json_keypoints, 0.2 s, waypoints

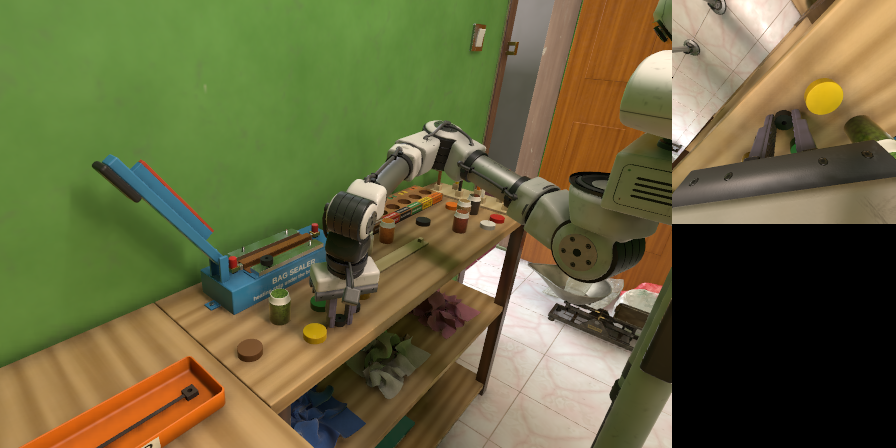R 555 273 15, 13 -7 -99, 49 87 0, 23. Base. Camera 149 743 495, 61 -67 -42, -73 -68 4
{"arm": {"points": [539.8, 282.2, 134.1, 544.5, 254.5, 15.5, 565.5, 292.2, 15.3]}, "base": [0.0, 0.0, 0.000]}

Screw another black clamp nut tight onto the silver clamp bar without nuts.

{"arm": {"points": [540.3, 282.2, 140.7, 546.7, 258.2, 22.0, 563.3, 288.5, 21.8]}}
